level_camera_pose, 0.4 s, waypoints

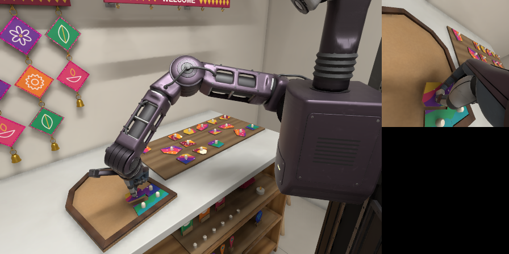R -182 451 549, 0 100 -1, -3 1 100, 3, tips 12 27 105, 13 49 106, 5 37 60, -8 34 53, -18 33 49. Base. Camera 1255, -1 40 91, 100 3 0
R454613387500600499497501600003t500500500i500500500m500500500r500500500l500500500 B500500500

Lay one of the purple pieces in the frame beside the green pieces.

R454616387500600499497501600001t500503499i500497499
